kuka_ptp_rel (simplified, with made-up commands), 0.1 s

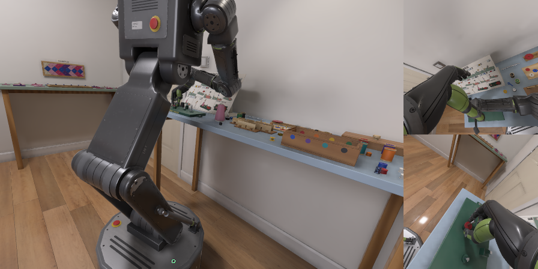R joints 44 0 -68 85 52 -65 -4, 361 177 842, -14 3 -99, 25 97 0, 7, tips 16 31 124, 16 63 126, 7 44 67, -10 41 60, -21 41 55. L joints 142 10 -93 103 -76 86 -87, 357 -55 1259, 0 0 -100, -100 0 0, 96, tips 15 12 123, 21 -106 124, 4 -106 125, -13 -107 122, -28 -104 102. Torso joints 458. Base. Camera -575 -528 1005, 85 45 -28, 49 -87 9

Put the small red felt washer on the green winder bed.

R: PTP_REL {A1 -0.07, A2 0.00, A3 -0.04, A4 -0.10, A5 -0.03, A6 0.11, A7 -0.07}
R: GRIP(0.0)
